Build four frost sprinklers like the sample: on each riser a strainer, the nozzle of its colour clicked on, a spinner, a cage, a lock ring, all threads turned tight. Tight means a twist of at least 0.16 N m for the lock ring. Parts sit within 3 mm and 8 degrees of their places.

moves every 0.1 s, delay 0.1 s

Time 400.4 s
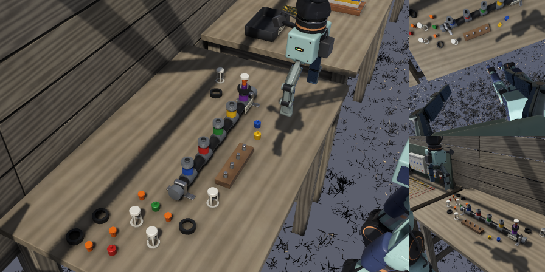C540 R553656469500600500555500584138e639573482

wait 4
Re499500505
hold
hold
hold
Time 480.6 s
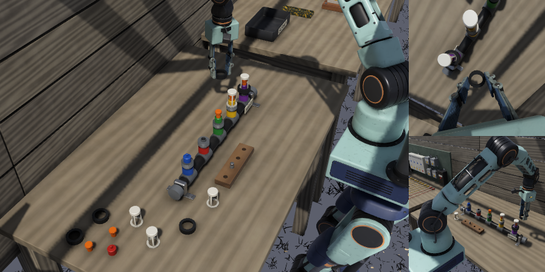C540 R514709583499600500414500449043e586598547

R511477458499469499500
R512482456499471499500
R511490457499475500500
R509498462499481500500e512490490
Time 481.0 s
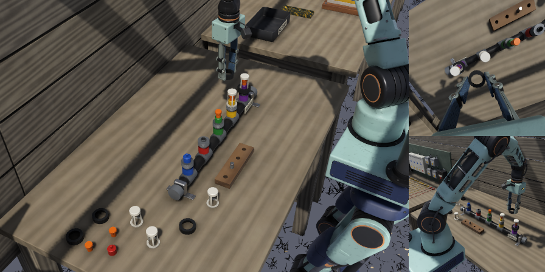C540 R519699564500600501446501416043e593589538

R507506473499488500500e509498501
R504510487499495500500e503503506
R501509495e499503505
R500505498e498502503
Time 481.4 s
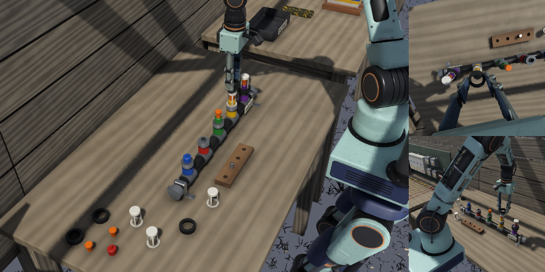C540 R521702555500600500459500409043e596589538

Re499501501
hold
R500500501
hold
hold
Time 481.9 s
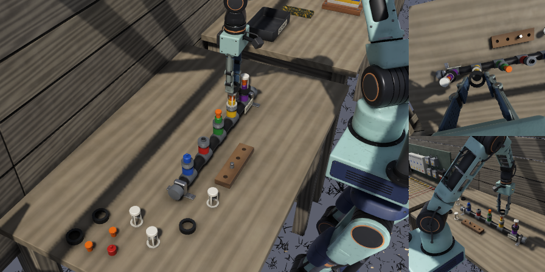C540 R521703554500600500459500409043e596589539

R499503500
R499506500
R499509501
R500512500
R500516500
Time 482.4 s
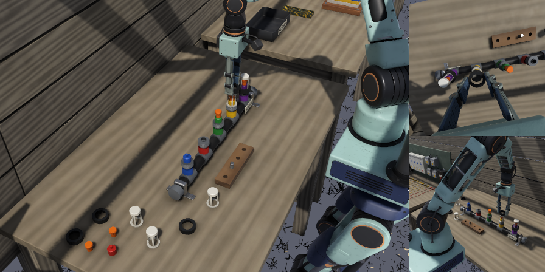C540 R521706555500600500459500409043e594590540

R500519500
R500520500
R501520500
R500516500
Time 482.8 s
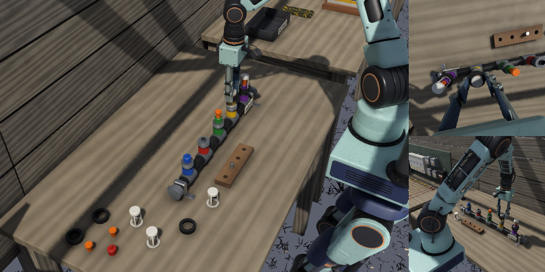C540 R521714555500600499459500409043e591594544

R500512500
R500508500
R500505500
hold
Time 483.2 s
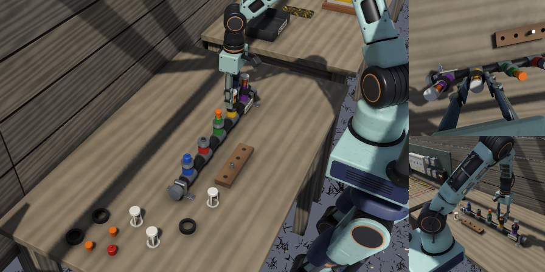C540 R521719554500600500459500409043e590595545

hold
R500503500500519499500
R500503500500538499500
R500503500500550500500
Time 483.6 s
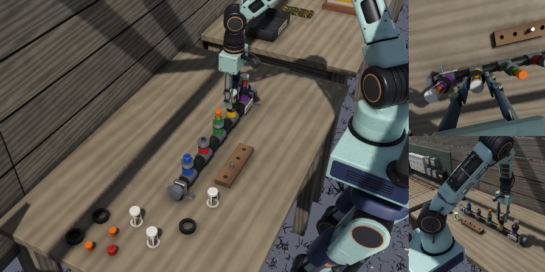C540 R521719555500600500443500418043e588594542

R500503500500557500500
R500503500500559499500
R500503500500559500500
R500503500500560500500
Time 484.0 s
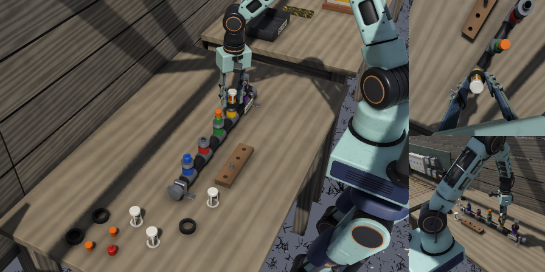C540 R521719555500600500401500488043e584590535

R500503500500559500500
R499503500500560500500
R499503500499560500500
R499503500499559500500
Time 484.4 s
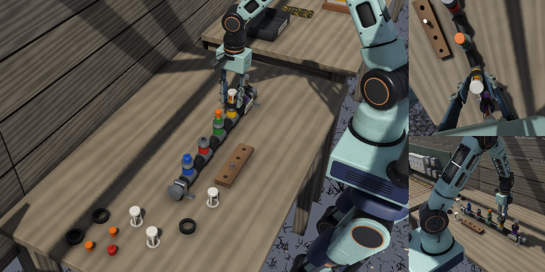C540 R521719555500600500428500570043e579588528

R499503500499559500500
R499503500500559500500
R499503500500559500500
R499503500499560500500
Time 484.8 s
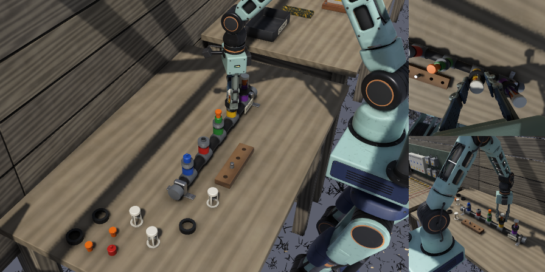C540 R521719554500600500508500600043e575587522

R499503501499560500500
R499503501500559500500
R499503501500559500500
R499503501500560501500
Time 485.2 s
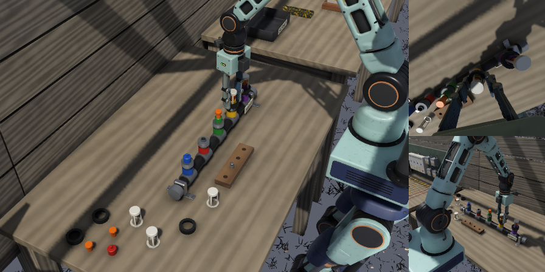C540 R521719554500600500583500556043e571587516

R499503501500560501500
R499503501500559500500
R500503501500560500500
R500503501500560501500
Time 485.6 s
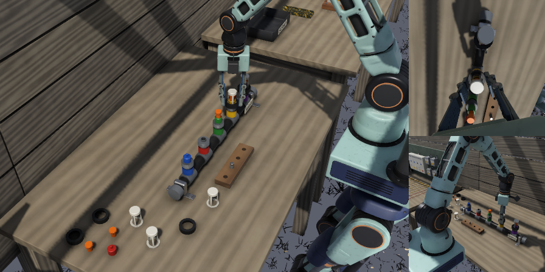C540 R521719554500600500596500470043e566588510

R500503501500559500500
R500503501500560500500
R500503501500559500500
R500503501500560500500
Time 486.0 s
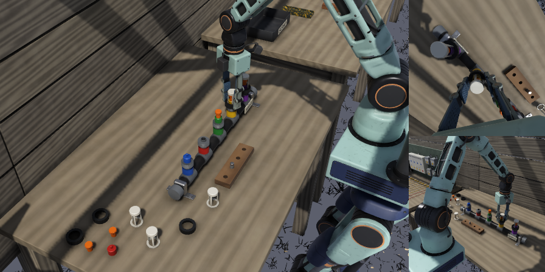C540 R521719554500600500537500407043e562590504

R500503500500559500500
R500503500500560500500
R500503500500557500500
R500503500500547500500
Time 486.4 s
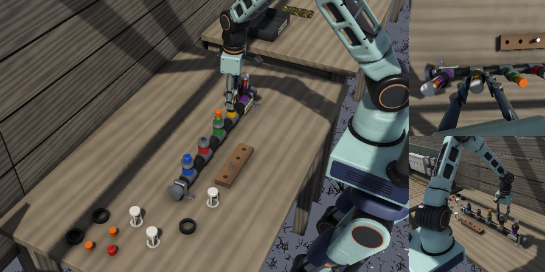C540 R521719555500600500452500412043e557593497

R500503500500532500500e488509487
R500503500500517500500
hold
hold
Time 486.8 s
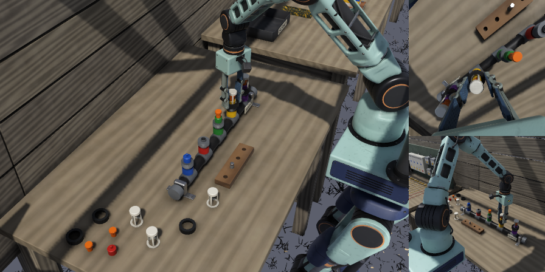C540 R521719555500600500421500439043e554595494

R500500500
hold
hold
hold
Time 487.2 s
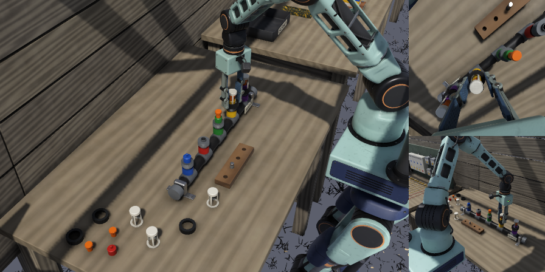C540 R521719555500600500421500439043e554595493

R500500500500500500510
hold
hold
hold
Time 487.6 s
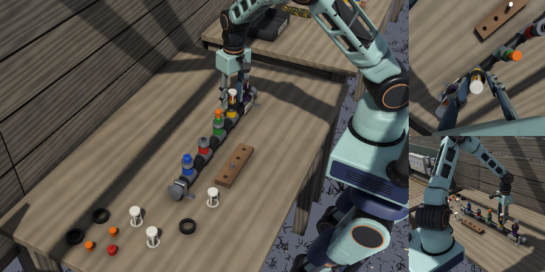C540 R521719555500600500421500439053e554595493

R500500500500499500500
R500501500500485500500
R500502500500467500500
R500502500500454500500
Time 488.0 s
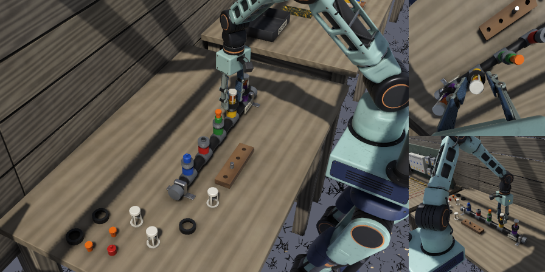C540 R521719555500600500438500421053e555593496

R500501500500446500500
R500500500500443500500
R500500500500441500500
R500500500500441500500
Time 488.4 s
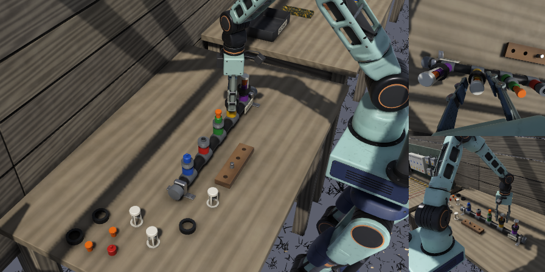C540 R521720555500600500518500402053e560590502

R500500500500441500500
R500499500500442500500
R500500500500442500500
R500500500500442500500
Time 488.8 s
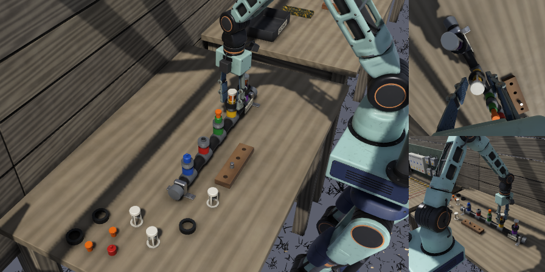C540 R521720555500600500589500454053e565589509

R500500500500442500500
R500500500500441500500
R500500500500442500500
R500500500500442500500
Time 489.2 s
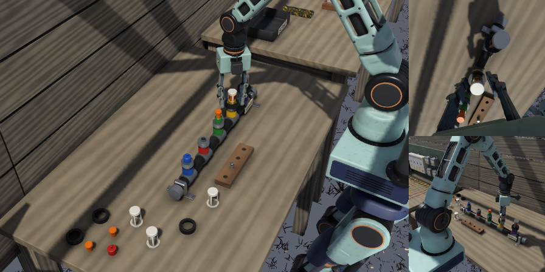C540 R521720555500600500592500539053e569588515

R500500500500441500500
R500500500500442500500
R500500500500442500500
R500500500500441500500
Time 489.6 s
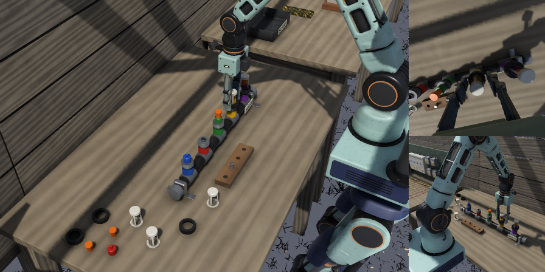C540 R521720555500600500527500596053e573588521

R500500500500441500500
R500500500500441500500
R500500500500442500500
R500500500500441500500
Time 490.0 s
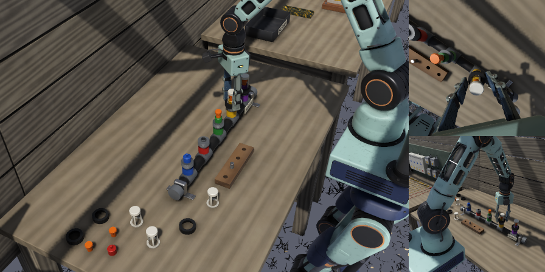C540 R521720555500600500442500582053e577588527

R500500500500441500500
R500500500500442500500
R500500500500442500500
R500501500500442500500
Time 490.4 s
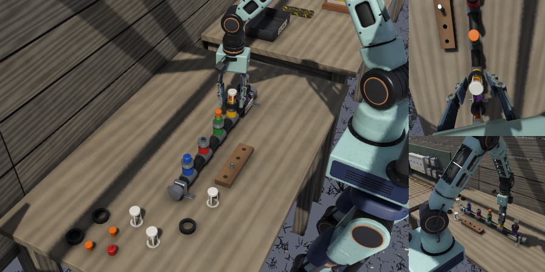C540 R521720554500600500400501506053e582590533

R500500500500441500500
R500500500500442500500
R500500500500443501500
R501500500500446500500
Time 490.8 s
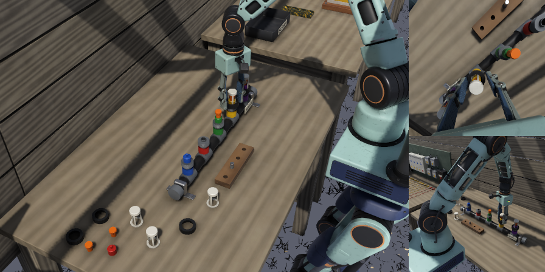C540 R521720555500600500433500426053e586593541

R501501500500454500487e510510518
R499501500500471500500
R500500500500489500500
hold
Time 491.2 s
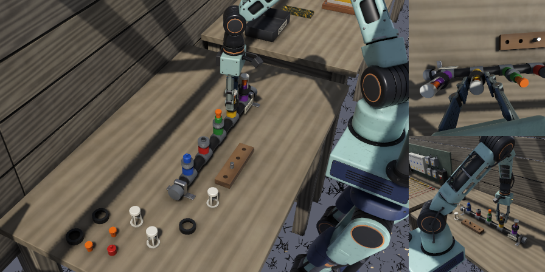C540 R521720554500600500473500404043e589596545

R500499501500502500500
R500499500500515500496
R500500500500531500500
R500500500500544500500
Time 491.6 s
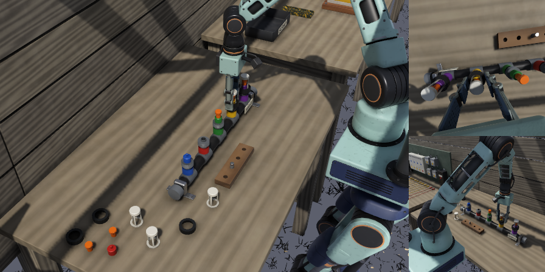C540 R521720554500600500452500413043e588595544

R500500500500552500500
R500500500500555500500
R500500500500555500500
R500500500500555500500
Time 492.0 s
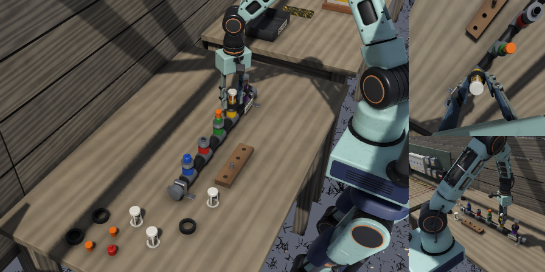C540 R521720554500600500403500475043e584591537

R500500500500556500500
R500500500500555500500
R500500500500555500500
R500500500500555500500
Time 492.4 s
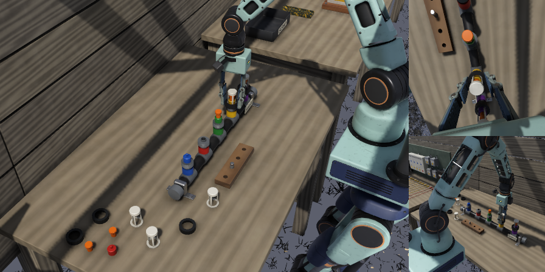C540 R521720554500600500418500557043e579589530

R499500500500555500500
R499500500500555500500
R499500500500556500500
R499500500500556500500
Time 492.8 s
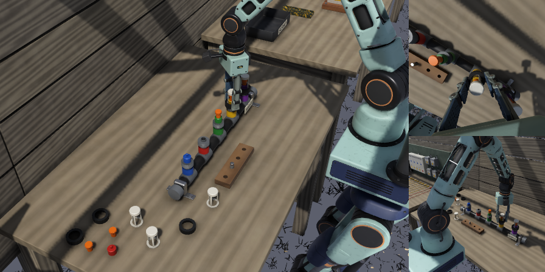C540 R521720554500600500487500599043e575588524

R499500500500556500500
R500500500500556500500
R500500500500555500500
R500500500500556500500
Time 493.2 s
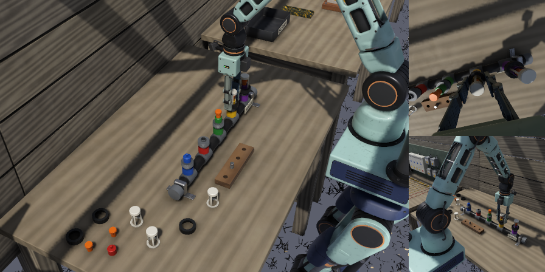C540 R521720555500600500566500575043e571588518

R500500500500556500500
R500500500500555500500
R500500500500555500500
R500500500500555500500
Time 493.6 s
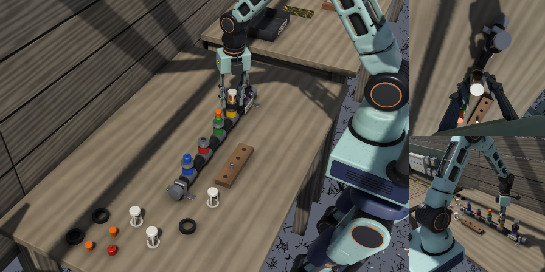C540 R521720555500600500600500500043e567588513

R500500500500555500500
R499500500500555500500
R499500500500556500500
R499500500500555500500
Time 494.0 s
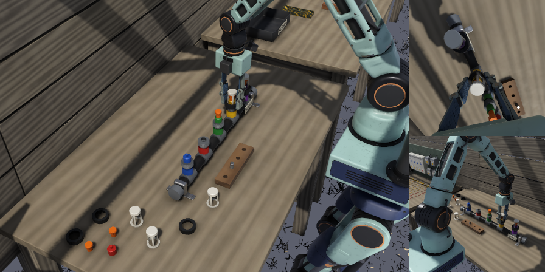C540 R521720555500600500567500426043e563589507

R499500500500556500500
R499500500500556500500
R499500500500555500500
R499500500500556500500
